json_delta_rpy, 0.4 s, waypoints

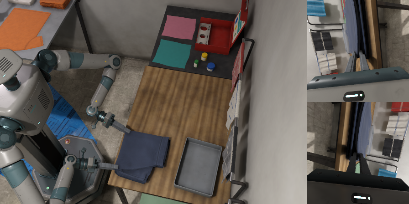R 524 -117 854, 92 21 -34, 35 0 94, 13. L 530 120 855, 92 -21 -34, -34 0 -94, 14. Base. Camera 899 -620 2436, -14 53 -84, 97 22 -2

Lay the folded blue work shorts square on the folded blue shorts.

{"right": {"position": {"x": -0.4, "y": 0.2, "z": 2.7}, "rotation": {"roll": 0.0, "pitch": -0.1, "yaw": 0.0}, "grip": 0.16}, "left": {"position": {"x": 0.4, "y": 0.2, "z": 1.8}, "grip": 0.16}, "base": {"forward": 0.0, "left": 0.2, "turn_left": 0.0}}
